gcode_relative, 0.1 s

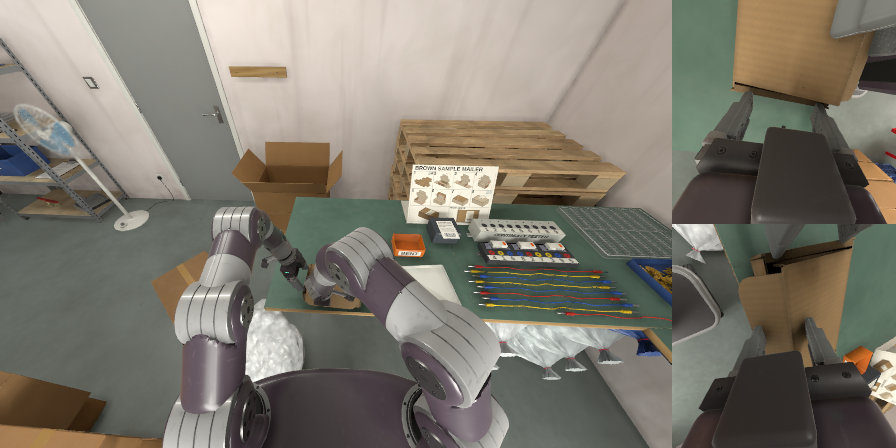R 425 37 97, 41 -4 -91, 91 -6 41, 58. L 499 131 79, -3 -32 -95, -100 8 1, 84. Base. Camera 22 0 838, 71 0 -70, 0 -100 0

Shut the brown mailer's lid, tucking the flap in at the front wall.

T2 G91 G1 X0.0 Y0.0 Z0.0 A0.0 B0.0 C0.0 S84.3
